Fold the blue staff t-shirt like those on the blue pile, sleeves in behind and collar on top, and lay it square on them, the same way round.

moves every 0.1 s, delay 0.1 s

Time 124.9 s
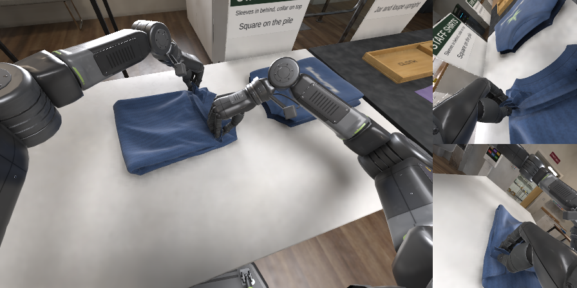C556 R506598332471595491408470474001t514534624i521550626m505551627r487548622l472549610e600577299 L483598383491599511420500440000t516459625i522446626m504451625r487453622l472451609e429543297 E491546

Rt502507497i500505499m499511500r500514501l498516501 Lt500497496i499495499m500488500r499484501l498486501
Rt501489500i500518500m499521500r500522500l500521500 Lt499517500i500484500m500480501r499477500l499479501
Rt501485500i501519499m499516498r501515500l501515499 Lt499522500i502482499m500483500r500483499l501484500
Rt500483501i500518499m500512498r501509499 Lt499522501i501486499m500485500r501489499l501492499
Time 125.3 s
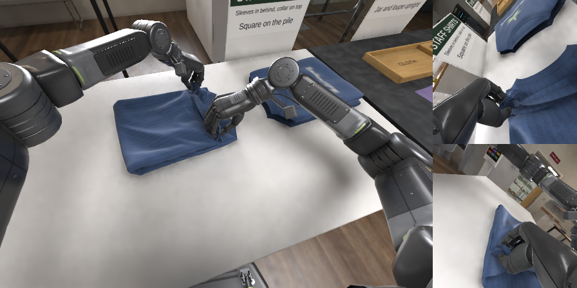C556 R506598332471595492408470474017t515531624i521562626m504566627r487565622l471567610e600577299 L483598383491599511420500440015t516466624i521436626m504437626r486435622l471434611e429543297 E491546

Rt500493501i500507500m500504499r500505499l501506499 Lt499509500i500496499m500493500l502494498
Rt500499500i500501500 Lt500501500m500497500l501496499
Lm500501500
hold
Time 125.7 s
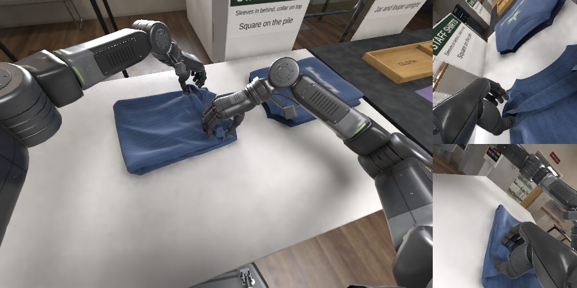C556 R506598332471595492408470474036t515521624i521573625m504572625r487572621l472574609e600577299 L483598383491599511420500440036t515479624i521428625m504427625r487428622l473426609e429543297 E491546

Ri500499500
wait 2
R502498501501500498500 L502499500501500498500
R505498502502500494500 L505499501501500496500
R509499504503500490500 L509500503502500493500
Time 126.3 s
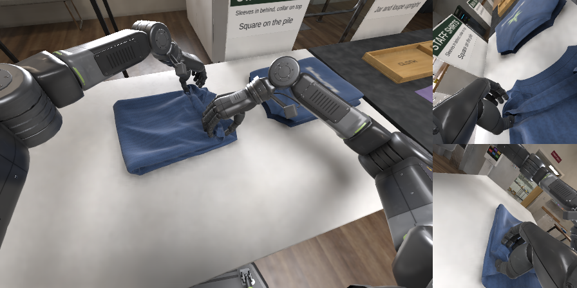C556 R507598333473596492408472474035t515522624i521572625m504572625r487572621l472575609e600577299 L484598383493599512420502440035t515478624i521428625m504428625r487428622l473426609e429543297 E491546

R511500505504500487500 L513500504503500492500
R513500506504500485500 L515500505504500492500
R514501506504500485500 L516501506505500492500
R516501507504500487500 L517502506505499493500
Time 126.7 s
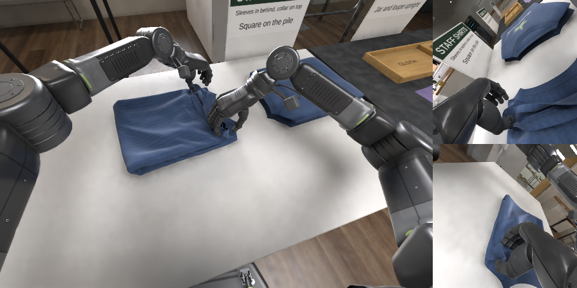C556 R513599336492600498404492473035t515522624i521572625m504572625r487572621l472575609e599572301 L490599386504599517420514441035t515478624i521428625m504428625r487428622l473426609e430547297 E491546

R518501508503500489500 L519501507505499494500
R519500508502500491500 L519500507504498495500
R517500506502501493500 L517500505503497496500
R510497501501504498500 L510497501502497497500
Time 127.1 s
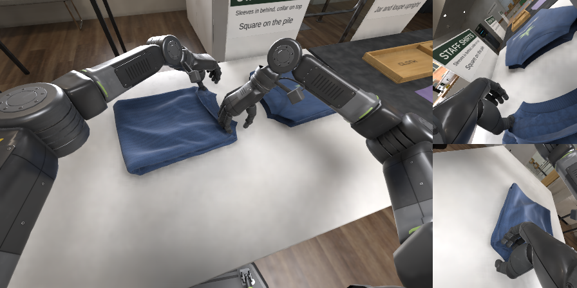C556 R522600340508600502404508473035t515522624i521572625m504572625r487572621l472575609e599567303 L499600390512597523424524440035t515478624i521428625m504428625r487428622l473426609e435552298 E491546

R504492497500507501500 L504493497501498499500
R501487496500508503500 L500486495501498500500e496487500
R500482495500508503500 L500481495500498500500
R501477494499508503500 L499476495500498500500
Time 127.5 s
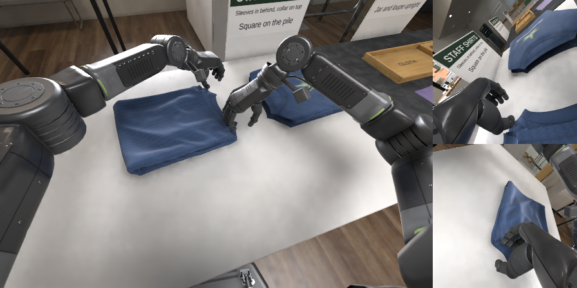C556 R524596339506600502402506483035t515522624i521572625m504572625r487572621l472575609e603566301 L501596389513596525426526438035t515478624i521428625m504428625r487428622l473426609e435549298 E491546

R501472494499508503500 L498474494500497500500
R500471494500507503500e507488499 L498471495
R499471494500506503500 L497471495500499500500
R498476495500505502500 L497475496500499500500
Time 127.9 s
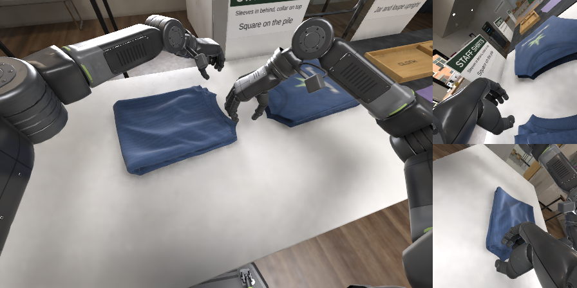C556 R524585337502600501400502494035t515522624i521572625m504572625r487572621l472575609e606562300 L501584388512596525428526436035t515478624i521428625m504428625r487428622l473426609e432541298 E491546

R498482496500504501500 L497481497
R499490497 L499490497
hold
hold
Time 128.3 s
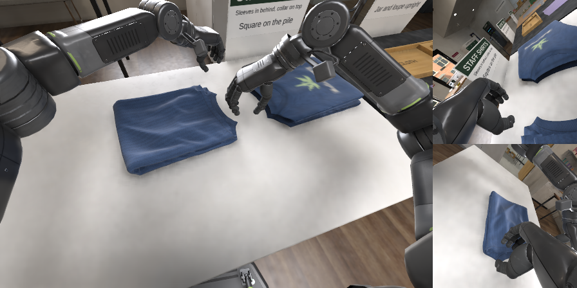C556 R524578336500600500400500499035t515522624i521572625m504572625r487572621l472575609e607559300 L500578387512596525429526435035t515478624i521428625m504428625r487428622l473426609e430537297 E491546

hold
R499498499 B498502495
B493508483
B487517466
B481525450
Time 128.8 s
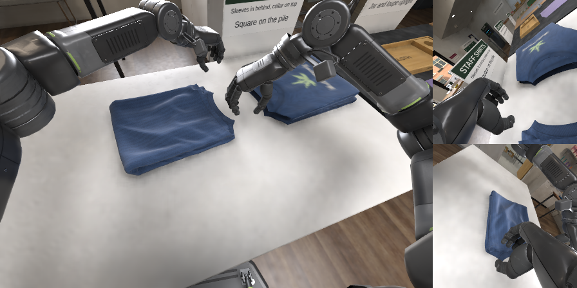C556 R524578335500600500400500499035t515522624i521572625m504572625r487572621l472575609e606559301 L500579386512596525428525435035t515478624i521428625m504428625r487428622l473426609e429537296 E491546

B478529440
B477530439
L500500500500499500500 B479528444
B483523453
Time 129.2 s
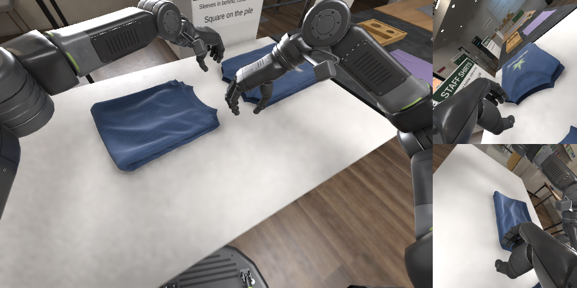C556 R524578336500600501400500499035t515522624i521572625m504572625r487572621l472575609e606559304 L500578387512596525429526435035t515478624i521428625m504428625r487428622l473426609e429537297 E491546

B489514470
B495506486
hold
hold
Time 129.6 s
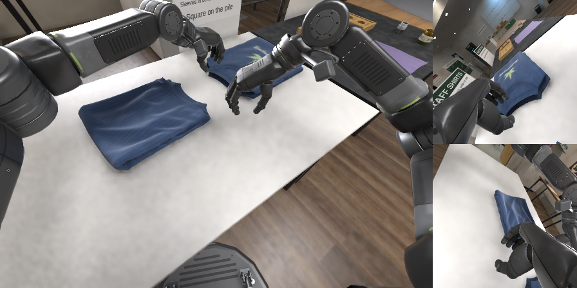C556 R524578336500600500400500499035t515522624i521572625m504572625r487572621l472575609e607559301 L500578388512596525429526434035t515478624i521428625m504428625r487428622l473426609e431537298 E491546

hold
hold
hold
hold
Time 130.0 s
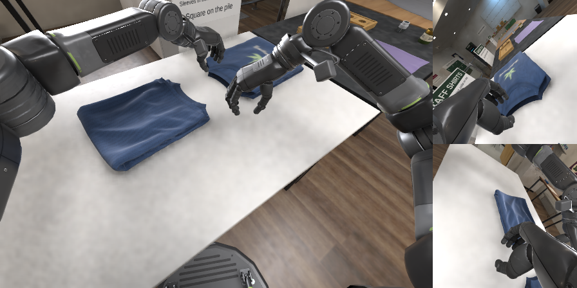C556 R524578336500600500400500499035t515522624i521572625m504572625r487572621l472575609e607559300 L500578387512596525429526434035t515478624i521428625m504428625r487428622l473426609e430537297 E491546

hold
hold
hold
R491499497500498500500t500497500i500504500m500503500r500504500l500503500 L489498495t500504500i500497500m500496500r500497500l500496500
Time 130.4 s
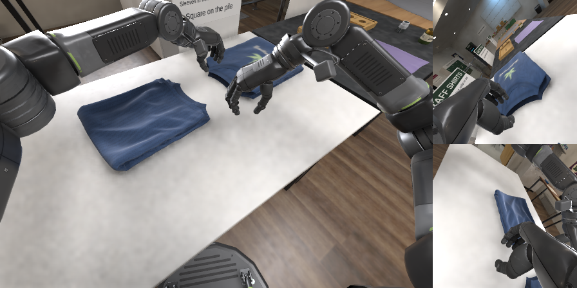C556 R524578336500600500400500499035t515522624i521572625m504572625r487572621l472575609e607559300 L500578387512596525429526434035t515478624i521428625m504428625r487428622l473426609e430537297 E491546

R481499495500496500500t500494500i500507500m500506500r500507500l500506500 L478498491499500500500t500507500i500494500m500493500r500494500l500493500
R470499492500495499500i500506500 L465499488498500500500r500494500
R463499490500493499500r500503500 L457500485497500501500l500497500
R461499489501492500500 L454500484497500501500e465499486
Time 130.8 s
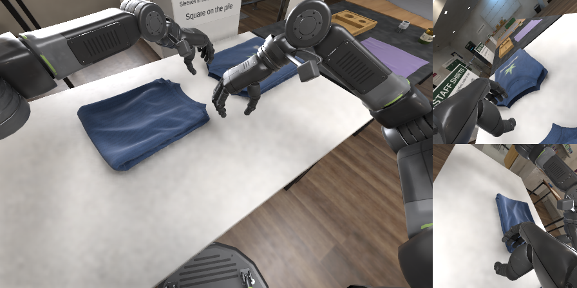C556 R515578333501600500400501492046t515516624i521578625m504578626r487579621l472580609e602559303 L489578383511597523429524434047t515484624i521422625m504422625r487422622l472419609e422537295 E491546

R462499489501492500500 L455499483497500501500e466498484
R462500489500493500500 L456499483497500501500e468501483
R461500489500492500500 L455500484497501501500e470504482
R462500489500492500500 L456500484497501501500e473504482
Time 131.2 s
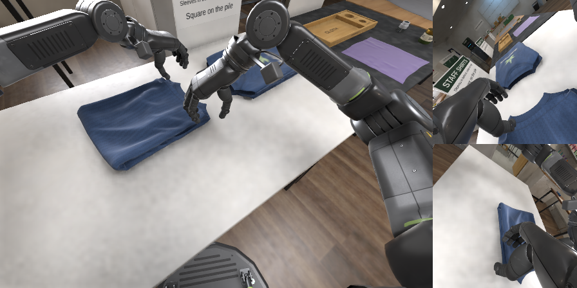C556 R498578329501600500402501481047t515516624i521578625m504578626r487579621l472580609e589560310 L470578376510598520429520433048t515485624i521422625m504421625r487421622l472419609e406536287 E491546

R463501489500492500500 L457501484497500501500e475504482
R463501489500493500500 L458501484497500501500e476506481
R463502488501493500500 L458501484497500501500e478505481
R463502488501492501500 L458502484497500501500e480503481
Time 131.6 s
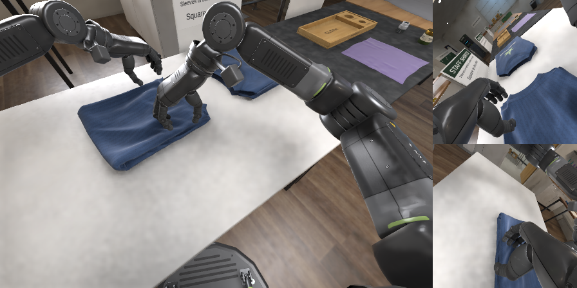C556 R482579324502600500405502469047t515516624i521578625m504578626r487579621l472580609e574559315 L451579369508598516428517433048t515485624i521422625m504421625r487421622l472419609e394538278 E491546

R463501488500492501500 L458501484497500501500
R464502488500492500500 L459502483497500501500
R464502488500492500500 L460502484497500501500
R465503487500493500500 L460503484497501501500
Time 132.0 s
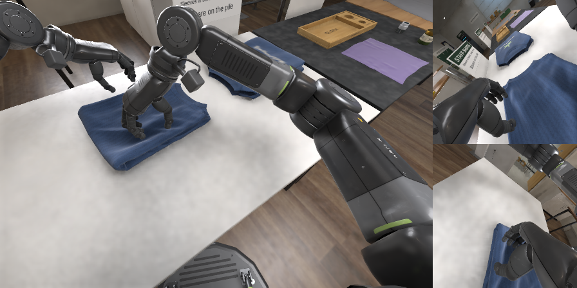C556 R465581319502600500410502457047t515516624i521578625m504578626r487579621l472580609e558558316 L432581362507599512428513432048t515485624i521422625m504421625r487421622l472419609e386540269 E491546

R465504487501493500500 L461503484497500501500e488502484
R465508487501493500500e465493495 L461507484497500502500e489502485
R466511487501494500500e469487495 L462511485497500502500e491505487
R469514488501495500500e472486494 L466515486e492507488
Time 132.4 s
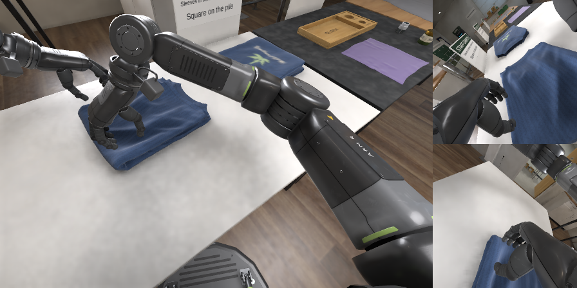C556 R449584314503600501415503448047t515516624i521578625m504578626r487579621l472580609e542557315 L414584355506600508428509432048t515485624i521422625m504421625r487421622l472419609e380541262 E491546

R473515489501496500500e474487494 L470516487498500501500
R479513491500497500500e479489494 L477513490498500501500
R486509494500497501500e484492495 L485508493
R494503496e492495497 L493503496
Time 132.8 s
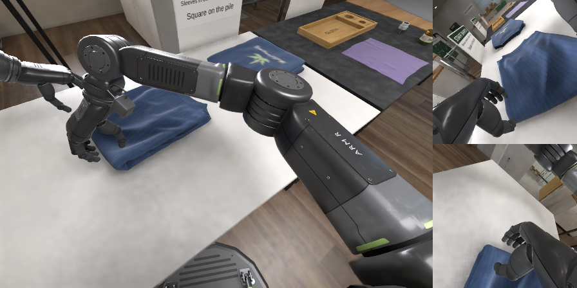C556 R438591310504600502418504443047t515516624i521578625m504578626r487579621l472580609e531551312 L402591350505600505428507431048t515485624i521422625m504421625r487421622l472419609e377544257 E491546

R499501498
hold
R501499499
hold
hold
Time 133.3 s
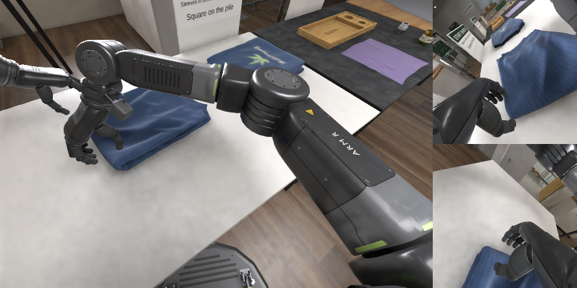C556 R437592309502600502419503442047t515516624i521578625m504578626r487579621l472580609e529550311 L401592350505600505428507431048t515485624i521422625m504421625r487421622l472419609e377545256 E491546

R502498499 L502498499
R503498499 L503498499
hold
hold
hold
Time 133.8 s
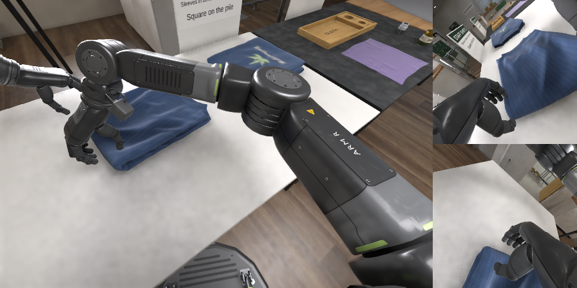C556 R437591309502600502419503442047t515516624i521578625m504578626r487579621l472580609e530550312 L401592350505600505428507431048t515485624i521422625m504421625r487421622l472419609e377545256 E491546

R501502499 L501502499
R501506498e499499500 L501505499
R502511497e500497501 L501509500
R502513498e500501500 L501513500
R502513498 L501514500
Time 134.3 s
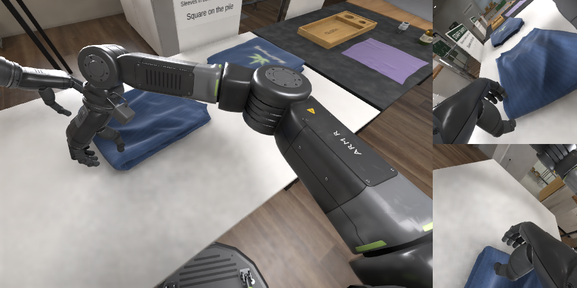C556 R437594309503600502419503442047t515516624i521578625m504578626r487579621l472580609e530549312 L401594350505600505428507431048t515485624i521422625m504421625r487421622l472419609e377546256 E491546

R502513497 L501514500
R502513497 L502513500
R502512498 L502511500
R501509498 L501508500
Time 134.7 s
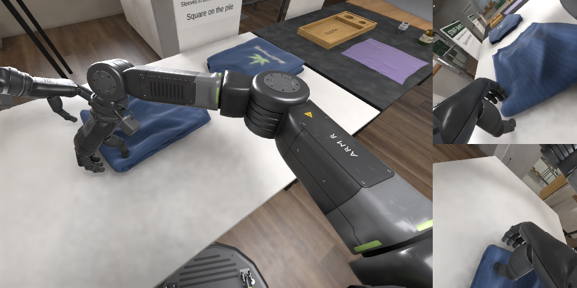C556 R437601308502600502419503442047t515516624i521578625m504578626r487579621l472580609e531552312 L401601350505600505428507431048t515485624i521422625m504421625r487421622l472419609e377548257 E491546

R501506498 L501506499
R501505499t500500501
hold
Rt501501501
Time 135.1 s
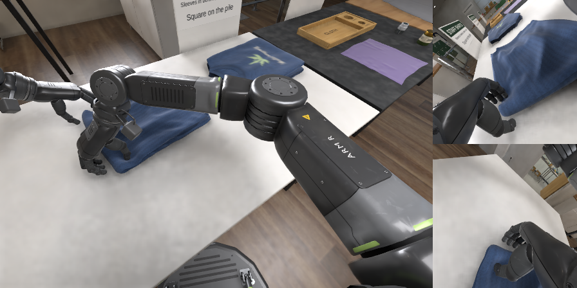C556 R437603308503600502419504442049t514514624i521578625m504578626r487579621l472580609e530554312 L401603351505600505428507431048t515485624i521422625m504422625r487421622l472419609e377550257 E491546

Rt501502500
R502504500500500500500 L501502499i500499501
R501504499502500497500 L501502499501501499500
R500503499504500494500t501502500 L500502498503501497500
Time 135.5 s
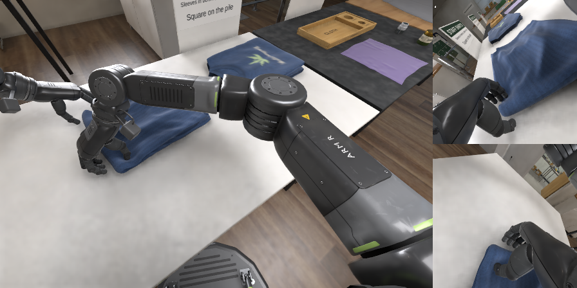C556 R437603308504600504419505442048t515515624i521578625m504578626r487579621l472580609e530553312 L401603351505600506428508431048t515485624i521422625m504422625r487421622l472419609e377550257 E491546

hold
hold
R502501499
Lt500500501i499499500
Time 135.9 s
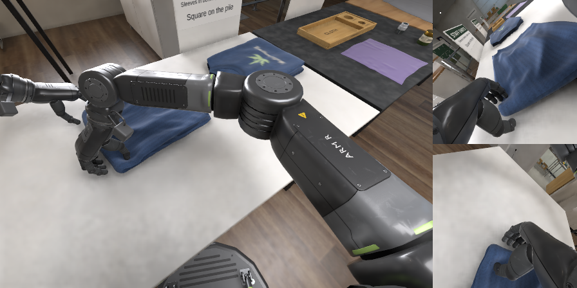C556 R437603308509599507419512443048t515515624i521578625m504578625r487579621l472580609e527551311 L401603351508599508427512432048t515485624i521422626m504421625r487421622l472419609e377551256 E491546

Lt500500501
hold
Rt500501501 L501502499
hold
Rt500503500i500498500m500497500r500497500l500497500 Lt500497500i500503500m500503501r500503500l500502500
Rt500506500i500495501m500495500r500495500l500494500 L502502500t500495500i501506500m500505500r500505500l500504500
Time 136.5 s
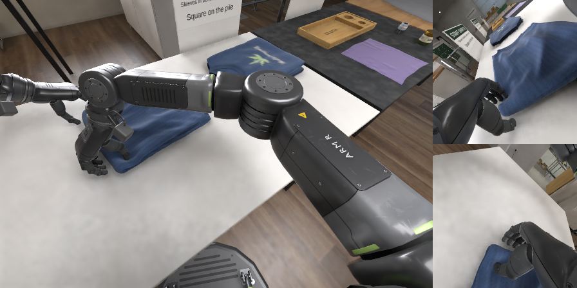C556 R437603308509599507419511443048t515515625i521578625m504578625r487579621l472580609e527551311 L401603351508599508427511432048t515484625i520422626m504422625r487421622l472419609e377551256 E491546

R502502500m500495500 Lm500505500r500505500l500504500
R503502501i500495500m500495500r500495500l500494500 L502502500t500495500i500506500m500506500r500505500l500504500
R503502500t500506500i500493500m500495500r500495500l500495500 L502502500t500495500i500507500m500505500r500505500l500505500
R503502500t500506500i500493500m500495500r500495500l500495500 L502502500t500495500i500507500m500506500r500505500
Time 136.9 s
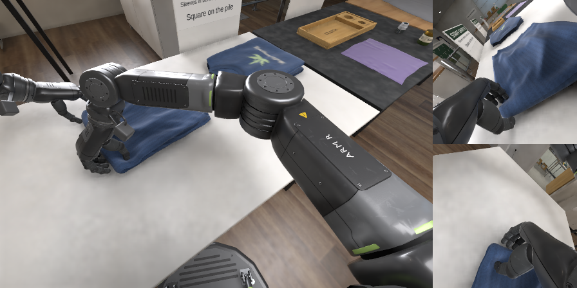C556 R438603309509599507419512443038t515518625i521572626m504572625r487573621l472573609e527551311 L402603351508599508427512432038t515480625i521427626m504427626r487427622l472424609e377551256 E491546

R503502501t500506500i500494500m500495500r500495500l500495500 L502502500t500495499i500508499m500506499r500505500l500505500
R503502501t501507500i500493500m500495500r500495500l500495500 L502502500t500494499i500508499m500506499r500505500l500505500
Rt501507500i500493500m500495500r500495500l500495500 L502502500i500508500m500506500r500505500l500505500
R503502500t500508499i500493499m500494499r500495500l500495500 Lt500496500i500507500m500505500r500505500l500505500
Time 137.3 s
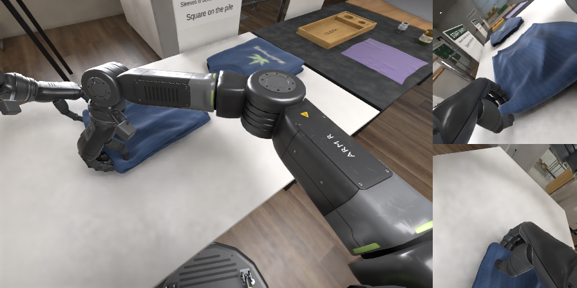C556 R438603309509599507419512443027t515522625i521564626m504565626r487566621l472567609e528551311 L402603352508599509428512432027t515475624i521433626m504433625r487434622l472431609e377551257 E491546

R503503501t500504499i500492499m500494500r500495500l500495500 L501502499t500497500i500508499m500505500r500506500l500505500
R503503501i500493499m500495500r500495500l500495500 L502503500t500496500i500504498m500506499r500506500l500506500
Ri500494500m500495500r500495500l500495500 L502503500t500495500i500503499m500506500r500506500l500506500
R503503501i500494500m500494500r500495500l500495500 Lt500495500m500506500r500506500l500506500
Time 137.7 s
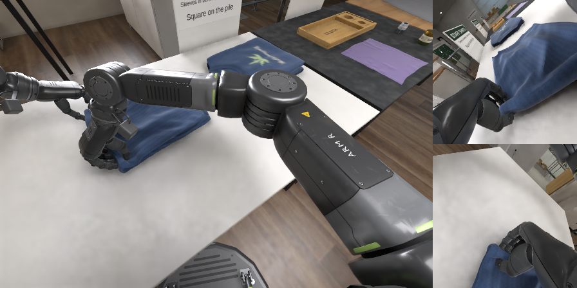C556 R439603310509599507419511443019t515524625i521557626m504559626r487561622l472560609e529551312 L403603353509599509428512432020t515473624i521436626m504438626r487441622l472437609e377551258 E491546

R504502501i500493500m500494500r500495500l500495500 L501502500t500494500i500501500m500506500r500506500l501506500
R504502501i500491498m500494499r500495500l501495500 L502503500t500493500m500507499r500506500l501506500
R504503501m500493499r500494500l501495500 L502503500t500493500m500508499r500506500l500506500
R503503501i500496499m500493499r500494500l500495500 Lt500491499m500503499r500505500l500506500
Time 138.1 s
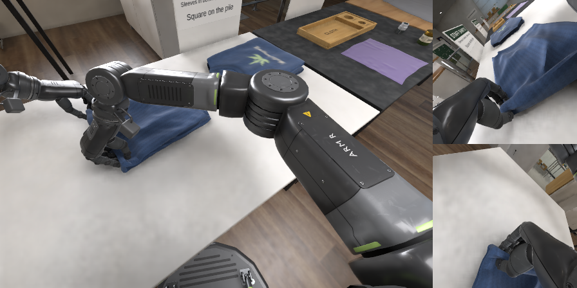C556 R440603310509599507419511442014t514523625i522551626m504554626r487555622l472554609e530551312 L404603353508599509428512432014t515469625i521437625m504443627r487449622l473445610e378551258 E491546

Rm500494499r500494500l500496500 Lt500492498i500503500m500504498r500498499l500500499
Rt501510499i499495499m500498499r501495499 Lt500487496i500506499m500505497r500498499l500499500
Rt502515498i499492497m501498498 Lt501485495i499507498m501506497l500498500
Rt502517497i499491497m501498498 Lm501506498
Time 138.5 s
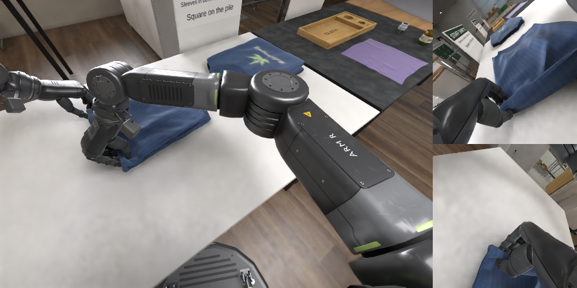C556 R440603310509599507419511442011t514524625i521550625m504550626r487549622l472550609e530551312 L404603353508599509427512432009t515465625i521439626m503444626r487449621l472447609e378551258 E491546

hold
Rt502516497m500496499 Lt501489497
hold
Rt502520495i498491496m500495498 Lt501485495i500507498m500506497
Rt504533489i497485493m501492496 Lt503473488i500514495m500509495
Rt506545479i496478488m501488493 Lt505461479i499521492m501513494
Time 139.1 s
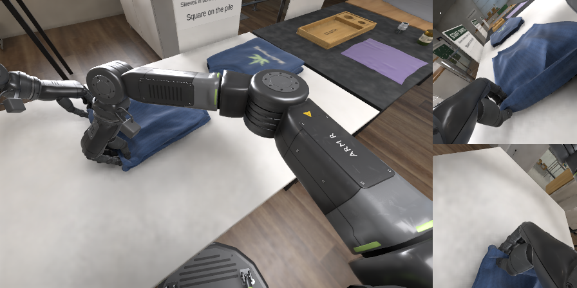C556 R440603310509599507419511443006t514526625i521547624m504549625r488548622l472549609e530551312 L404603353508599509427512432006t515463624i521440625m504445626r487449621l472447609e378551258 E491546

Rt506546478 Lt505461478i499521491m501513494
Rm500488493
Rm500487493 Lm501514493l500501500
Rt506544478m500486493 L501503498499500500500t505461478m502515493r500501500
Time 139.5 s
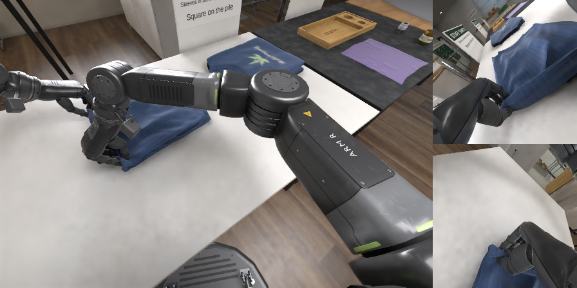C556 R440603310509599507419511443004t514529624i522548625m505549626r488548622l472549609e530551312 L404603353508599509428512432003t516461624i525443625m503445626r487449621l472447609e378551258 E491546

L501503498
Rt506544478
hold
R502502499t506545478 L501502499
R503496500 L503496499
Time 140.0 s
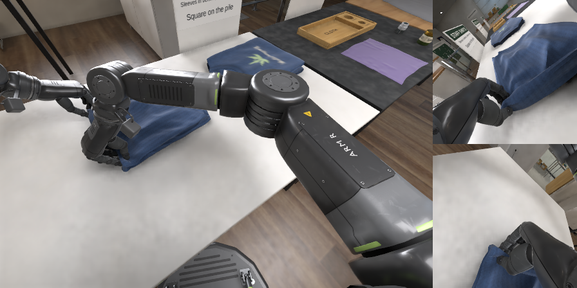C556 R440603310509599507419511443004t514529624i522548625m505549626r488548622l472549609e530551312 L404603353509599508428512432003t518461624i526443625m508444626r487450621l472448609e378551258 E491546

R505489502499500501500 L505488500
R507479503498500502500e507489503 L507478502500500501500
R509470502498500503500 L509469502
R509465501499501504500 L509464501501499501500e500483500
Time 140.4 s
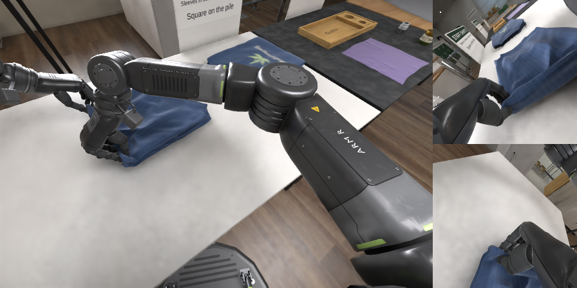C556 R442596311507600505419509442004t514530624i522548625m505550627r488549622l472549609e533549313 L406597354508599508428511432002t518461624i526443625m508444626r487450621l472448609e378549258 E491546

R508466501499502504500 L508464500502498501500
R507466500499502505500e510479503 L507465500503498501500
R506466500499502505500e512476501 L506467500503499500500
R506466500499502505500e511482501 L506466499503499500500
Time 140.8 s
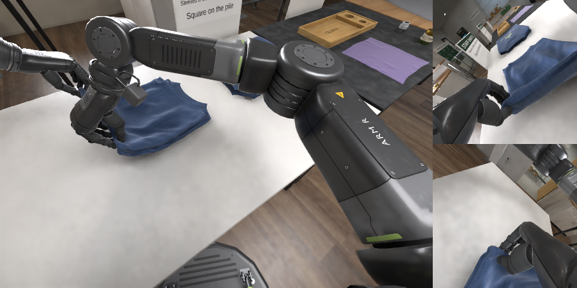C556 R445582311500600504417502444004t514530624i522549625m505550627r488549622l472549609e538541314 L409581354507599511429513431002t518461624i526443625m508444626r487450621l472448609e378542257 E491546

R506466500498501505500t507544478e509489501 L506466499502498500500
R507466500498501505500e509490501 L505466499502498500500
R506466499499502505500e509488500 L505465500503499500500
R505467498499502505500i496476487m501485491 L505466498503499501500
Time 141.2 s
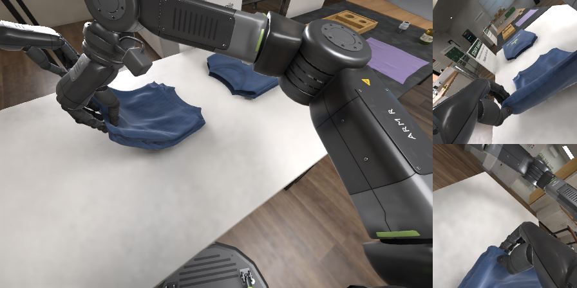C556 R447567312493600502416495446004t514530624i522549625m505550627r488549622l472549609e544534315 L410567354507599515431516429002t518461624i526443625m508444626r487450621l472448609e378537257 E491546

R504465497499502505500 L504466497503498501500
R504466498499502505500 L503466497503498500500
R504467497499502506500 L503466496503499500500
R503467496499502506500e506487498 L502466495503499501500e502486498
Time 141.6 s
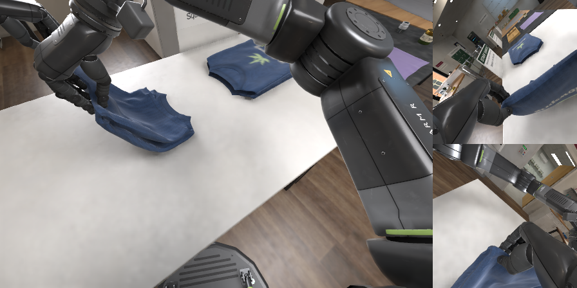C556 R448552311485599501415487449003t513531624i522549625m503550627r488549622l472549609e547529315 L412552354506598520433519429002t518461624i526443625m508444627r487450621l472448609e378532256 E491546

R502466494500503506500 L501466494502499501500
R500466493500503506500 L500466493502499500500
R499466492500502506500 L499466492503498500500
R499467492500502506500 L498466492503498501500
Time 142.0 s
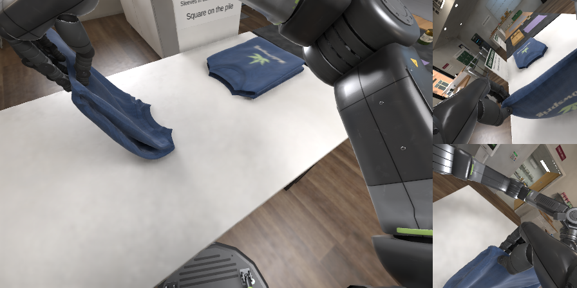C556 R447538309476597501414479452003t513531624i522549625m503550627r488549622l472549609e550524314 L411538352505597524434521428002t518461624i526443625m508444627r487450621l472448609e379527255 E491546

R499467491500502506500 L497467491503499501500
R499470491500502506500e500487496 L498469491503499500500e502488498
R498473492499502505500e500487496 L498472492502499500500e502489496
R498479493499502504500 L499478493
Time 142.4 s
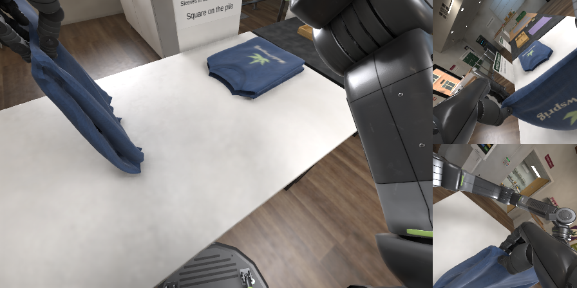C556 R446525306468595501415472455003t513531624i522549625m502550627r488549622l472549609e550519312 L410524348504596528435524428002t518461624i526443625m508444627r487450621l472448609e379522253 E491546

R499484495500501503500 L499484495501499501500
R500492497 L500492497
hold
hold
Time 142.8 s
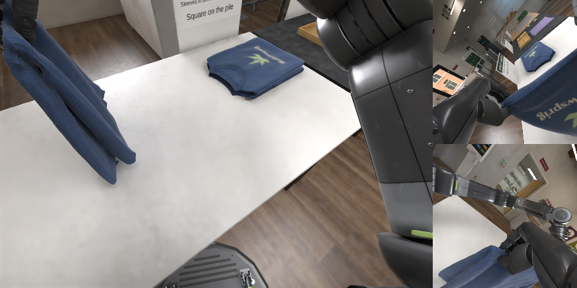C556 R445520304465594501415469456003t513531624i522549625m502550627r488549622l472549609e550516311 L409520347503596529436524427002t518461624i527443625m508444627r487450621l472448609e380520253 E491546

hold
hold
hold
hold
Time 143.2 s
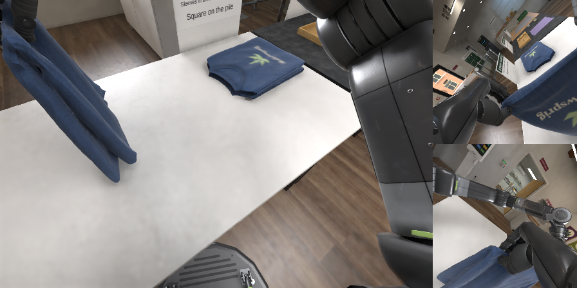C556 R445520304465594501416469456003t513531624i522549625m502550627r488549622l472549609e550516311 L409520347503596529436524427002t518461624i527443625m508444627r487450621l472448609e380520253 E491546

hold
hold
hold
hold
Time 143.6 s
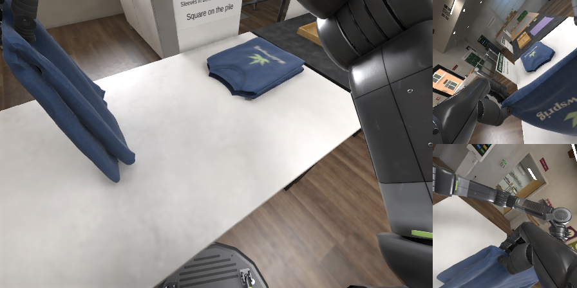C556 R445520304465594501416469456003t513531624i522549625m502550627r488549622l472549609e550516311 L409520347503596529436524427002t518461624i527443625m508444627r487450621l472448609e380520253 E491546

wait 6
R501492499 L501491499
R500485498 L500484499
R501483498 L501483498
R502488499 L502488499
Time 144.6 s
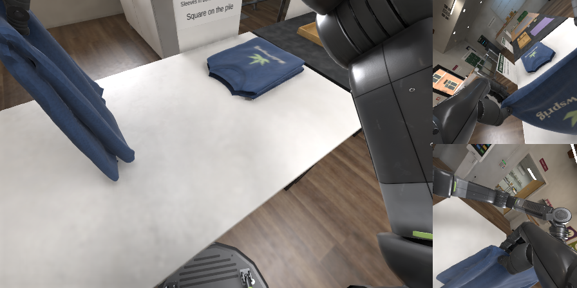C556 R444517304465594501416469456003t513531624i522549625m502550627r488549622l472549609e549514311 L409517347503596529436524427002t518461624i527443625m508444627r487450621l472448609e381518254 E491546

R506498502 L506497503499500500500
R510507506500500499500 L510507507
R514514511 L513515511499500501500
R516518513 L516518512499500501500
